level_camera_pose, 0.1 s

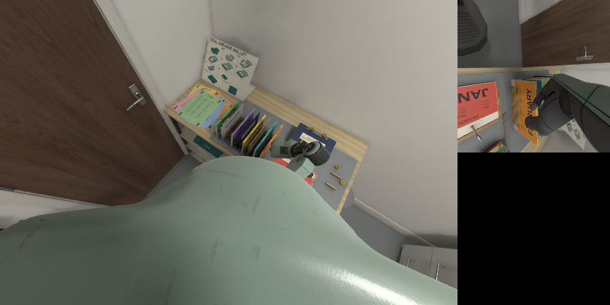R 273 741 368, 33 77 54, -94 30 16, 7, tips 20 37 149, 21 75 150, 8 53 90, -14 48 80. Base. Camera 1737, 0 90 43, 100 0 0
R568685342533577554406530516007t500500500i500500500m500500500r500500500 B500500500

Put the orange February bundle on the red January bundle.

R567683348533580550406521528007t501501500r500500499
